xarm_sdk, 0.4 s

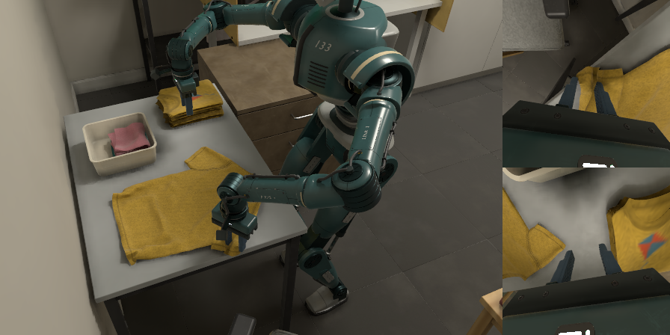R 425 -245 127, 0 -1 -100, 0 -100 1, 47. L 450 261 20, 0 0 -100, 59 -81 0, 33. Base. Camera 694 967 988, -28 -68 -68, -92 38 0
right.set_servo_cartesian([424.6, -245.2, 127.5, 179.7, 0.1, 0.1])
right.set_gripper_position(363)
left.set_servo_cartesian([450.3, 261.0, 20.4, -179.9, 0.0, 35.9])
left.set_gripper_position(251)
base.move(0.0, 0.0, 0.0)

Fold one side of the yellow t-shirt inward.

right.set_servo_cartesian([424.7, -245.3, 127.5, 179.7, 0.1, 0.1])
left.set_servo_cartesian([450.2, 261.1, 20.6, -179.9, 0.0, 35.8])
left.set_gripper_position(190)
